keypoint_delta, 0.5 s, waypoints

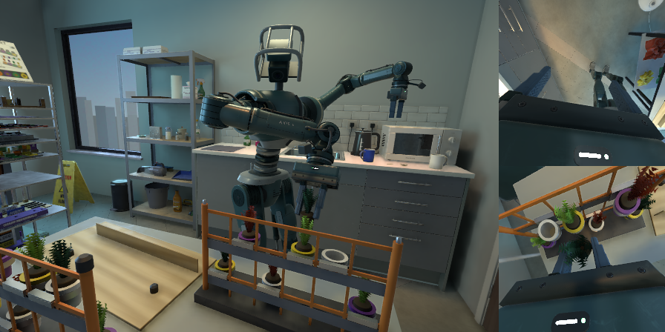R 149 236 561, -26 86 -44, -86 0 50, 34. L 695 -3 1187, 0 100 0, -70 0 -71, 110. Base. Camera 482, 1 22 98, 100 -3 0

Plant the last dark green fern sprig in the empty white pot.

R540490426507496495510496481 L500500500 B500500500
